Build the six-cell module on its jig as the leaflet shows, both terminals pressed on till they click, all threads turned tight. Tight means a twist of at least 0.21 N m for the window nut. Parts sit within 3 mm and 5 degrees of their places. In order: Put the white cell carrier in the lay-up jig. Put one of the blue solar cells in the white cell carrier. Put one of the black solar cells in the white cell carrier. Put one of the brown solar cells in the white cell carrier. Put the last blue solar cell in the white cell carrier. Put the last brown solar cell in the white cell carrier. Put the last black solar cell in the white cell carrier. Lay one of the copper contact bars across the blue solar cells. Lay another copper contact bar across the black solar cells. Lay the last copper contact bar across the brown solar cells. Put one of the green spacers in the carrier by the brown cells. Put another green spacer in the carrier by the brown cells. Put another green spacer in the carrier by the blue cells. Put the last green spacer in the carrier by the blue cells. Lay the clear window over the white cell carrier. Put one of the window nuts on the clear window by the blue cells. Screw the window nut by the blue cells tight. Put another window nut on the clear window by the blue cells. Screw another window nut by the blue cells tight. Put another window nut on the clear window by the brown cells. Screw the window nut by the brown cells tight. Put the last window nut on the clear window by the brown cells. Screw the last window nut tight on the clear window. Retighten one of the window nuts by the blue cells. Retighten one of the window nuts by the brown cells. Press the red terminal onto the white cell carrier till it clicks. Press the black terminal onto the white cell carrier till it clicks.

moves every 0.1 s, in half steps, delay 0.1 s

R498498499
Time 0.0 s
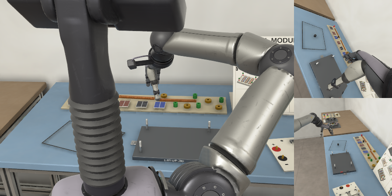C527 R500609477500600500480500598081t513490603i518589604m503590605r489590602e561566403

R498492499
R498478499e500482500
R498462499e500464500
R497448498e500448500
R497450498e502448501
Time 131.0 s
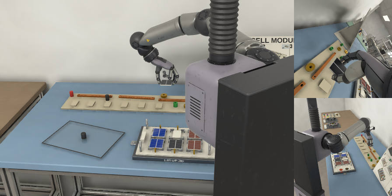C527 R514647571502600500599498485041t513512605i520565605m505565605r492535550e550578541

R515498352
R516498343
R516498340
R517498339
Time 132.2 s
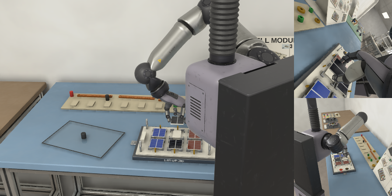C527 R519657510503600500599497485041t512512605i520565605m505565605r492535550e547570537

hold
hold
R501502498
hold
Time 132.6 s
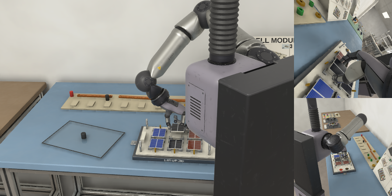C527 R520661510502600500599497484041t512512605i520565605m505565605r492535550e545572537

hold
hold
hold
hold
hold
hold
R498500499
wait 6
R497508498503500499500
R495514494
R495522494504500501500
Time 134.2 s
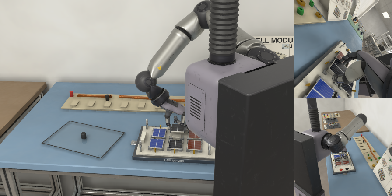C527 R519661510502600500599498484041t512512605i520565605m505565605r492535550e544573537

R495524494
R496518495503500499500
R498512496
R498506499
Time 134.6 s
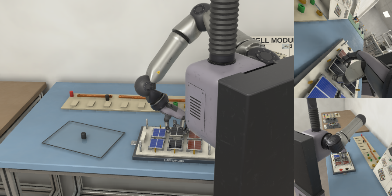C527 R519665509503600502599498484041t512512605i520565605m505565605r492535550e542575536

R498504499
hold
R501502498
R501502498
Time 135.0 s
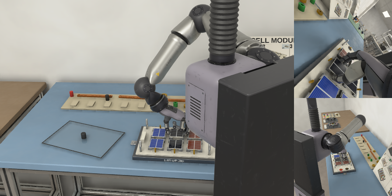C527 R518666509503600502599498484041t512512605i520565605m505565605r492535550e542575536

hold
hold
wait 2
Rt501503500i500499500m500499500
Rt501500500i500499500m500499500
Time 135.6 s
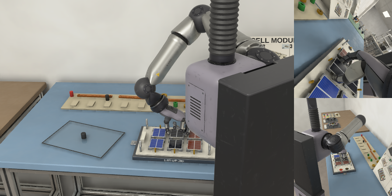C527 R519666509503600502599498484041t512512605i520565605m505565605r492535550e542575536

Rt500498500i500502500m500502500
Rt500497500i500503500m500503500
Rt500497500i500504500m500504500
Ri500504500m500503500r500500501
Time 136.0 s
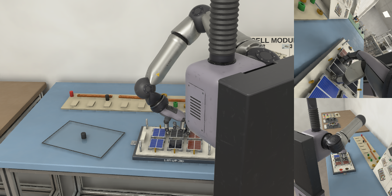C527 R519666509503600502599498484047t513509605i520568605m505568605r492535550e542575536

Rt500499500m500502500r500499503
Rr500499504
R498498499
Rr500500502
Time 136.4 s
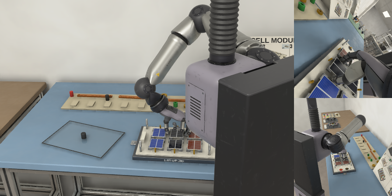C527 R518666509503600502599498484050t513508605i520570605m505570605r492534555e542575536

hold
R498500499
hold
R498500499
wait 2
R499476497
R499450497
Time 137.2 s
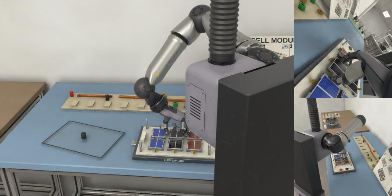C527 R518666509503600502599498484050t513508605i520570605m505570605r492534555e542575536

R499430497
R501424498
R500444500
hold
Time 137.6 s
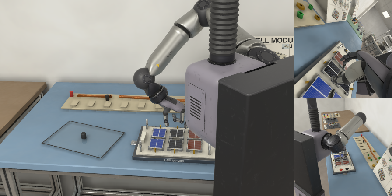C527 R518655509502600502599498485050t513508605i520570605m505570605r492534555e546569536

hold
hold
R499498497
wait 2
Rt500498500i499503500m500496499
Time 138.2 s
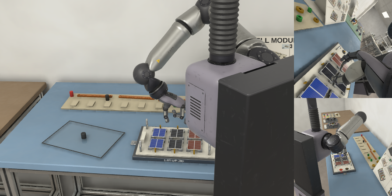C527 R518654509503600502599498484050t513508605i520570605m505570605r492534555e547568535

Rt500493501i497509501m499485491
Rt500486500i495514500m499470474
Rt500485498i495514498m500473466
Rt500489498i495509498m501485469
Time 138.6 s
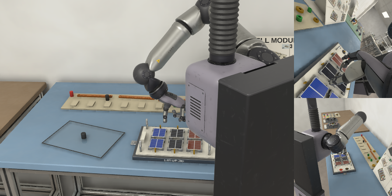C527 R518654509503600502599498484056t513495605i515585605m504541581r492534555e547568535

hold
Ri499502499
Rm500499497
R499496502500502500500t500504501i500494501
R500478507500506500500t500509500i499486495
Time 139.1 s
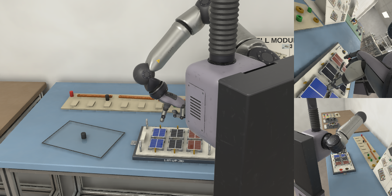C527 R518654509503600502599498484061t512490603i513589604m505536563r492534555e547568536

R501460523500516500500t500513496i500484489
R503460558500538500500t500513488i500488487
R508472598499564502500t500511487i501490492
R509486631501584503500t500510491i501490497
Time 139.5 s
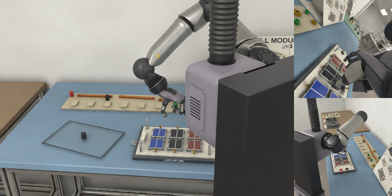C527 R519649514503600502596498473035t513506597i513569593m505536562r492534555e553566537

R511494649501596503500t501511496i502490500
R512498654502602501500t501510499i501495500
R513500657502602501500t501504499i501496500
R514500658502602501500t500501500i500497500
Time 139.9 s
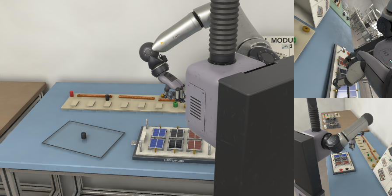C527 R520648537502600500571499430018t514518591i514559592m505536562r492534555e565571542

R514500658501602503500i500498500
R513500657502604501500t500503500
R512508652502600501500t500502500i500499500e511568520
R510542633503588502500t500503499i500496499e500588522
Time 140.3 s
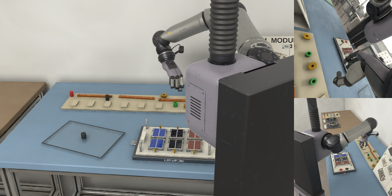C527 R522648562501600499523499403015t514519591i514557592m505536562r492534555e569579545

R509578606503570502500t501502500i499500500e492602519
R507596568502546501500i500501500e482596512
R502592533e488584506
R499564509t500501500
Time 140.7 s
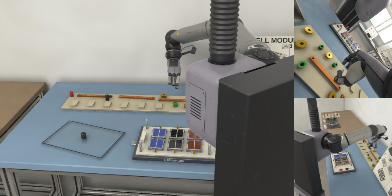C527 R524659578500600499486499401012t515521591i514556592m505536562r492534555e567594548

R498534499503502499500
hold
hold
hold
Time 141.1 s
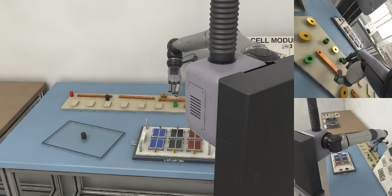C527 R524665579500600500484500401012t515522591i514557592m505536562r492534555e567597548

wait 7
R498498496
hold
hold
hold
hold
hold
hold
R500510500
R502522501
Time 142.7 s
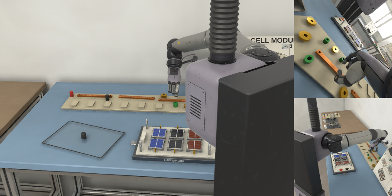C527 R524666579500600500484500401012t515522591i514557592m505536562r492534555e567597548

R502534501
R502538501
R500536500
R500528500
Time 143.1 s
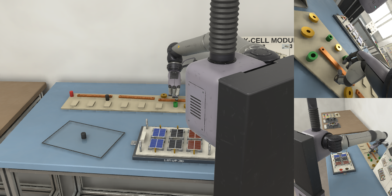C527 R524671579500600500484500401012t515522591i514557592m505536562r492534555e565601547

R498516499
hold
hold
hold
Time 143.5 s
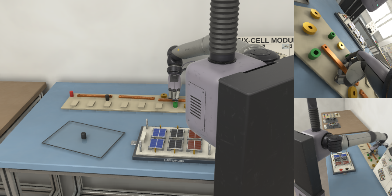C527 R524673579500600500484500401012t514522591i515557591m505536562r492534555e564603547

Rt500504500i500496501
Rt500505500
Ri500495501
R500502500i501495500
Ri501495500
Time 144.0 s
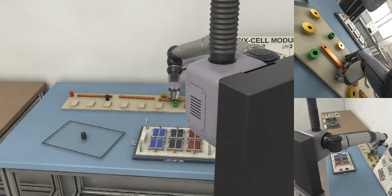C527 R524673579500600500484500401006t515527591i515553592m505536562r492534555e564603547

Rt500501500i501495500
Rt500502500i499500500
Rt500502500
Rt500499500i500499500
Rt500501499i500496499
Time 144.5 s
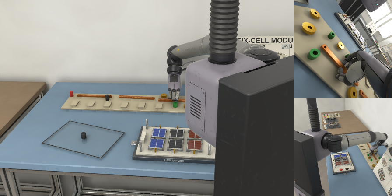C527 R524673579500600500484500401003t515529591i515552591m505536562r492534555e564603547

Rt500503498i501494498m500500497r500500497
hold
Ri501495498m500500497
Rm500500497r500500498
Rr500500498
